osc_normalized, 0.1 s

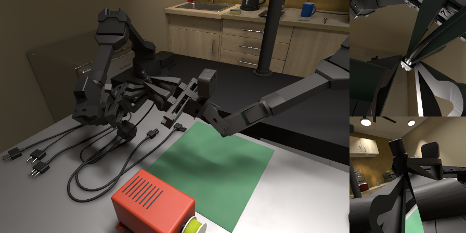R 457 -124 1032, -48 80 37, 86 52 -1, 5. L 458 -121 1056, 13 -90 42, 99 7 -14, 21. Camera 837 200 1304, -68 -46 -58, -54 84 -4

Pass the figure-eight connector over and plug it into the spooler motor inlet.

[0.000, 0.000, 0.000, 0.000, 0.000, 0.000, 0.39, 0.000, 0.000, 0.000, 0.000, 0.000, 0.000, 0.50]
